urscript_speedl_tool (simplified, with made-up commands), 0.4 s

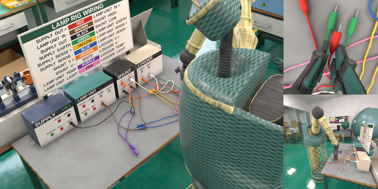R 178 1228 1557, 4 100 -4, -80 1 -61, 13. Base. Camera 2064, -5 62 78, 100 8 0

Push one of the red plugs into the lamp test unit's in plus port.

speedl(in_tool([-0.045, 0.214, -0.025, -0.05, 0.00, 1.26]), a=5)
rq_move(255)
set_base([0.000, 0.000, 0.000])
